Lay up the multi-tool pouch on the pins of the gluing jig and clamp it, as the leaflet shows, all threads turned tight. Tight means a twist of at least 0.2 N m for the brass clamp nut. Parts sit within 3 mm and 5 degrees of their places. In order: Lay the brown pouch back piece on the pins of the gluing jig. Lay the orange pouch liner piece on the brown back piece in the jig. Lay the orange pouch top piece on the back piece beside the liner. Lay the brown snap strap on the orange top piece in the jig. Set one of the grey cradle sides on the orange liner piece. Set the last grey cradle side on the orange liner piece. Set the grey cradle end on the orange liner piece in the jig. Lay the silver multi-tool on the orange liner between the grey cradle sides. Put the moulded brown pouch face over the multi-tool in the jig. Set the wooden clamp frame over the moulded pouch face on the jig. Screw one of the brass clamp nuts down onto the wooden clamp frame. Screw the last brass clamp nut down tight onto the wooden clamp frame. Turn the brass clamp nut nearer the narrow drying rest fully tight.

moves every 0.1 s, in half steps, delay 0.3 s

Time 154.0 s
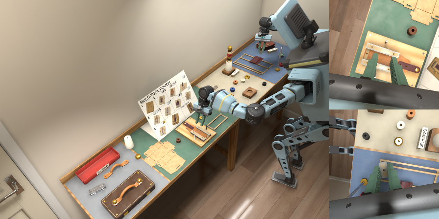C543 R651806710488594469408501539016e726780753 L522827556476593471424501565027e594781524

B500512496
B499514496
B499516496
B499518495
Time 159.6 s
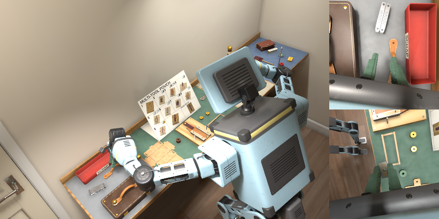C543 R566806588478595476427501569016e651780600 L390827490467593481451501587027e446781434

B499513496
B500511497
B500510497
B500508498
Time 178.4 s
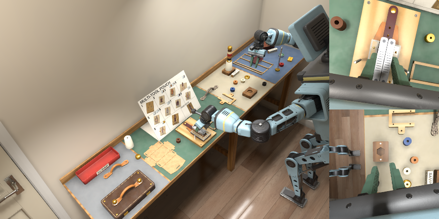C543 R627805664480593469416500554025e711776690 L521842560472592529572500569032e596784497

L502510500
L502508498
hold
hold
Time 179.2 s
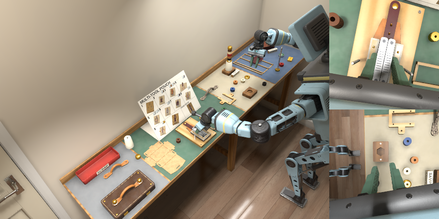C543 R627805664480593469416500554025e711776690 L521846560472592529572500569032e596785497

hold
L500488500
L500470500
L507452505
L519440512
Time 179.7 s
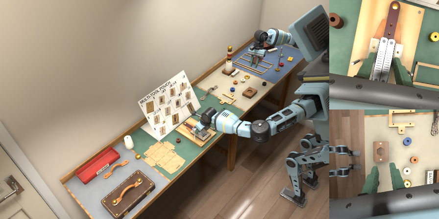C543 R627805664480593469416500554025e711776690 L521846560472592529572500569041e596785497

L541444527498500498500
L563458542497500496500
L576472552
L580478556496498498500
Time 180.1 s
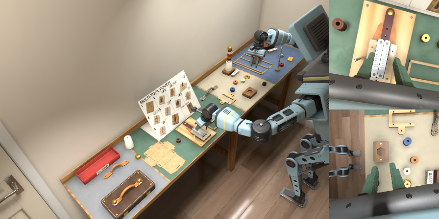C543 R627805664480593469416500554025e711776690 L523837562472591529572500569041e596783496

L580482554496498498500
L576484554497500496500
L561488542e492496515
L543492530
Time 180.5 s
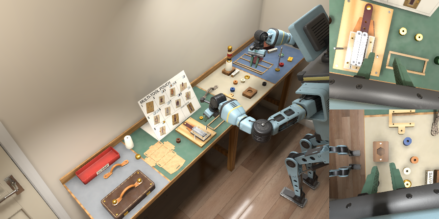C543 R627805664480593469416500554025e711776690 L538829572474593527572500570041e596781495

L522496515
L509500505
hold
hold
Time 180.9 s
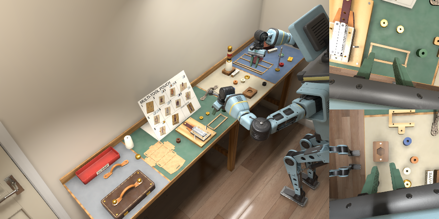C543 R627805664480593469416500554025e711776690 L553826582475594525572500570041e595781497

hold
B502498499
B507493496
B513487492
B519481489
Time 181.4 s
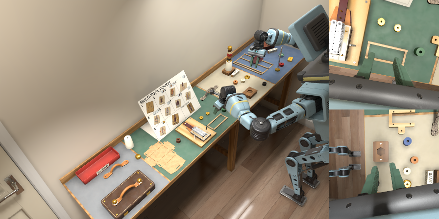C543 R627805664480593469416500554025e712776690 L553826582476594525572500570041e595781498

B524476486
B529472483
L500500502 B532468481
B534465480
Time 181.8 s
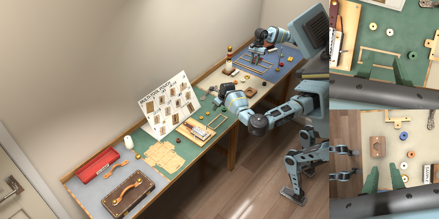C543 R629805675479593469417500556025e716776701 L554826595476594526573500568041e593781513

B535464479
B536464478
B535465479
B533467481
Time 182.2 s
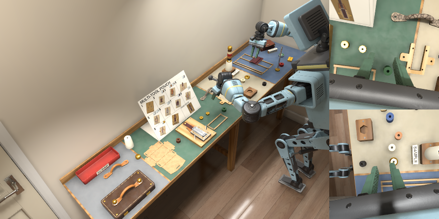C543 R635805697478593470420500560025e722776717 L556827621478594527577500564041e591781534

B530470482
B526474484
B522479487
B516484490
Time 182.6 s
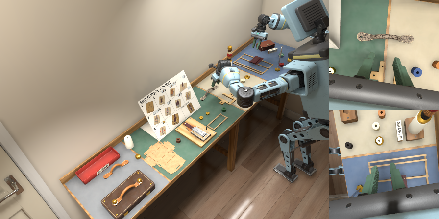C543 R644805725476593472424500565025e732776739 L560827654480594528581500559041e590781565

B510490494
B504495497
hold
hold
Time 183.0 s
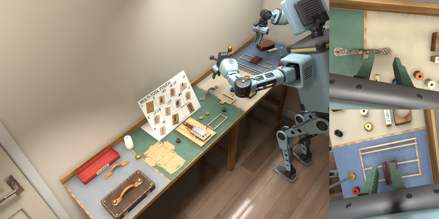C543 R652805743475593473427500568025e740776754 L564827676481594529583500556041e590781586

hold
hold
hold
hold
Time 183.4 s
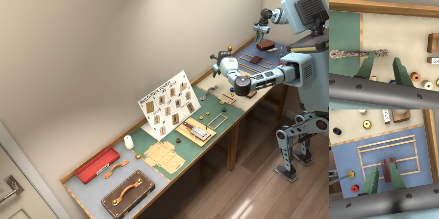C543 R652805743475593473427500568025e740776754 L565826677481594529583500555041e590781586

hold
R505516509500500500540
R510534517500500500540
R515558528500500500540
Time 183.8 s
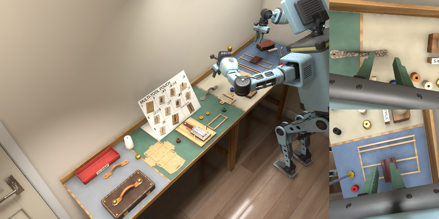C543 R652805744475593473427500568025e740776754 L565826677481594529583500555041e590781586

R520574537500500500537
R523586543
R523588541
R518590533
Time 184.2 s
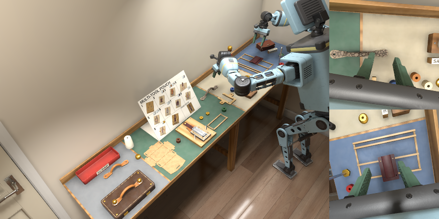C543 R655816749474593473427500568073e744783755 L565826677481594529583500555041e590781586

R511586522
R507568511
R503544504
R500520502
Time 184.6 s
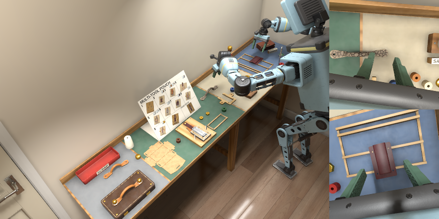C543 R659836756474593473427500569082e749792755 L565826677481594529583500555041e590781586

R500508500
hold
hold
R505512491500498500500
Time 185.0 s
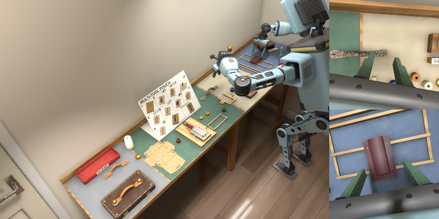C543 R659842757474593473427500569082e749795755 L565826677481594529583500555041e590781586

R508528483
R506538487
R503540494500498500500
R500532498
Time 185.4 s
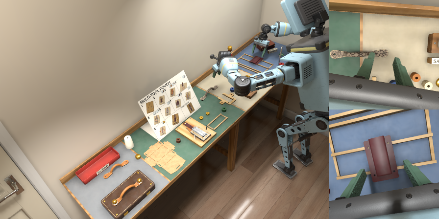C543 R660845755474593473427500568082e750796755 L565826677481594529583500555041e590781586

R500520500
R500508500
hold
R500502500
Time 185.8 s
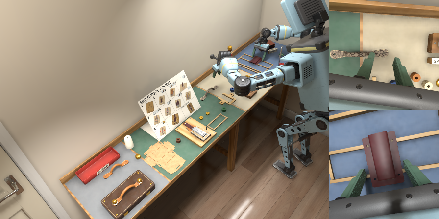C543 R660851754475593472426500567082e750799754 L565826677481594529583500555041e590781586

hold
R500502500502500500486
hold
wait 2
R500500500
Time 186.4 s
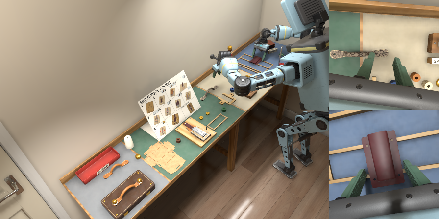C543 R660851754475593473426500567072e750800754 L565826677481594529583500555041e590781586

R500482500500502500495
R498462500500506500500
R498440498501522494500
R499432494502542488500
R497434490504556486500
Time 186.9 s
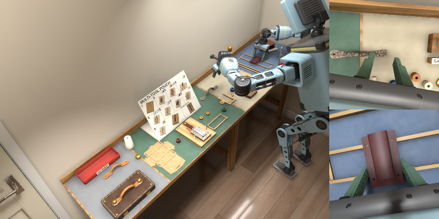C543 R660849754475593473427500568072e751798754 L565827677481594529583500555041e590781586

R496446483504562486500
R495452479503564488500
R493454475503566490500
R494456471503566492500
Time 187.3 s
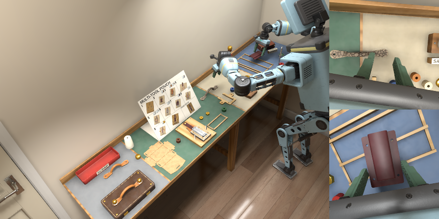C543 R660837753475595482448503585072e751792756 L565826677481594529583500555041e590781586

R492460469505566495500
R492464467504566497500
R491464463506566499500
R491466461506566503500
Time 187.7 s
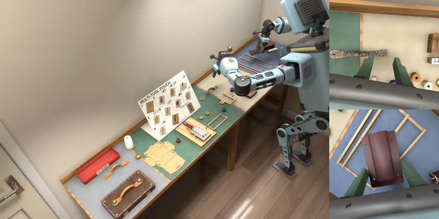C543 R659827748477597496495502600072e748786756 L565826677481594529583500555041e590781586

R491466461507566505500
R493466463507566507500
R491464463507564509500
R491462459509564511500e460448479
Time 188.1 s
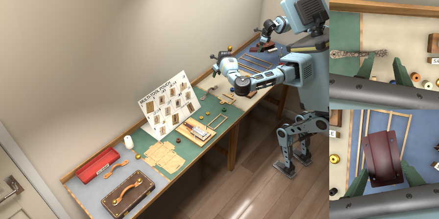C543 R657818739481597513549498587072e740780753 L565826677481594529583500555041e590781586

R491460459508560513500e465422477
R493464463507544511500e474426479
R494474469503526506500e478444479
R496486483e491466489
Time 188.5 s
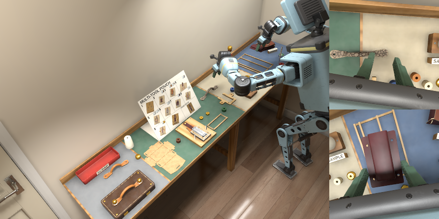C543 R655810730484594529584498555072e732769749 L565827677481594529583500555041e590781586

Re497488496
R500500500498502500500
hold
R500502500500500500500
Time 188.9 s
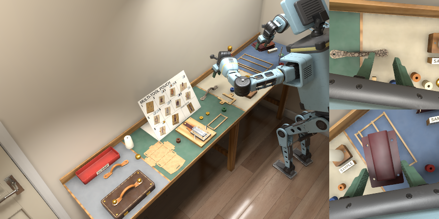C543 R654805725485593534592500540072e729762746 L565827677481594529583500555041e590781586

hold
B500501500
B499503501
B499505502
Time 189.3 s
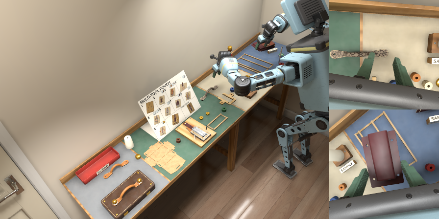C543 R654805725486593533592500539072e729762746 L565826677481594529583500555041e590781586

B499507502
B499509503
B498511503
B498513504
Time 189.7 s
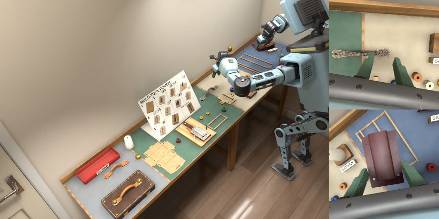C543 R652805723485593533592500540072e727762745 L563826675481594529583500556041e589781584

B497515505
B497516505
B497518506
B497520506
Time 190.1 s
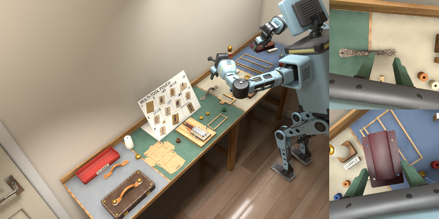C543 R647805718485593533591500541072e721762741 L559826669480594529582500557041e586781579

B496522507
B496523507
B496525508
B496527509
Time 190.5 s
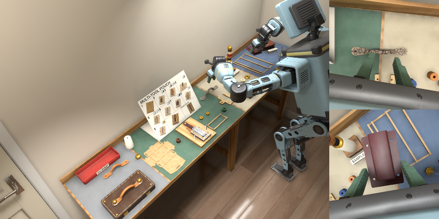C543 R639805711484593532590500543072e713762734 L552826660480594528581500558041e580781570

B495528509
B495529509
B494531510
B494532510
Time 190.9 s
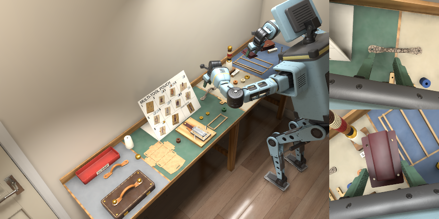C543 R628805700484593532589500545072e702762726 L542826647479594528580500560041e573781558

B494533511
B494535511
B494536511
B494536511
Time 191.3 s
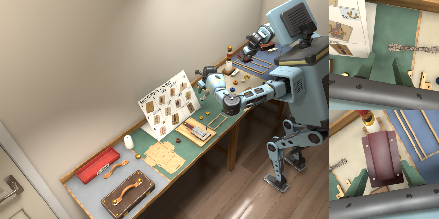C543 R616805687483593532588500548072e689762715 L532826631478594527578500563041e565781543

B494537512
B493538512
B493539512
B493539513
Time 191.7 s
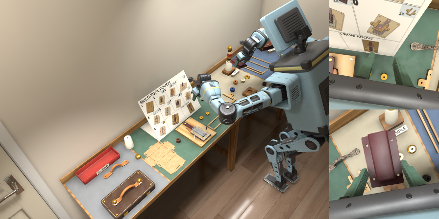C543 R604805674482593531586500550072e678762706 L521826616477594527576500565041e559781531

B493539513
B493540513
B493540513
B493540513
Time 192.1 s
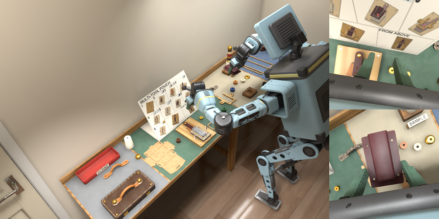C543 R588805654480593530584500554072e659762688 L508826593476594526573500568041e549781507

B493541513
B493541513
B493540512
B493540512
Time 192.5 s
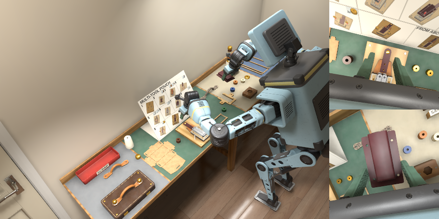C543 R575805636479593529582500557072e644762672 L497826571475594525570500571041e541781488

B493540513
B493539513
B493539512
B493538512
